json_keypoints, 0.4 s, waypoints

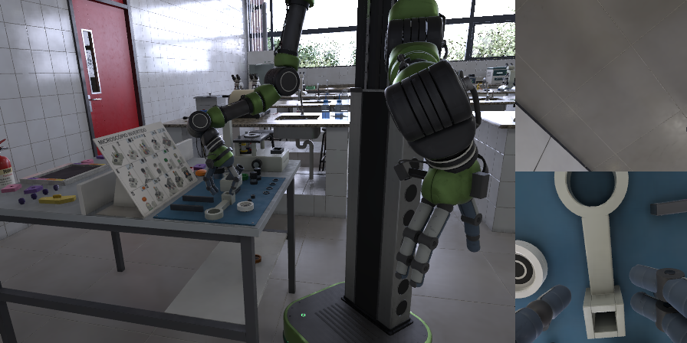R 446 -189 62, 0 -1 -100, 68 -73 1, 44, tips 0 -32 145, 12 30 147, -12 30 147. L 443 594 175, 0 0 -100, -100 0 0, 126, tips 0 75 145, 12 -74 147, -12 -74 147. Base. Camera 889 856 438, -47 -84 -27, -87 50 -4
{"right": {"points": [446.1, -188.1, 182.4, 424.3, -165.6, 62.2, 468.0, -212.5, 62.6], "thumb": [0.0, -31.5, 145.3], "index": [11.5, 29.6, 146.7], "middle": [-11.5, 29.7, 146.9]}, "left": {"points": [443.2, 594.2, 295.4, 370.0, 593.9, 175.5, 516.1, 594.0, 175.3], "thumb": [0.0, 75.2, 145.4], "index": [11.5, -74.1, 146.5], "middle": [-11.5, -74.1, 146.5]}, "base": [0.0, 0.0, 0.000]}

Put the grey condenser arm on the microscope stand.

{"right": {"points": [447.7, -188.3, 151.7, 429.7, -170.1, 31.5, 465.4, -208.5, 31.8], "thumb": [0.0, -25.0, 145.3], "index": [11.5, 22.9, 146.7], "middle": [-11.5, 22.0, 146.9]}, "left": {"points": [443.5, 594.2, 295.2, 370.1, 593.9, 175.4, 516.2, 594.0, 175.0]}, "base": [0.1, 0.1, 0.000]}
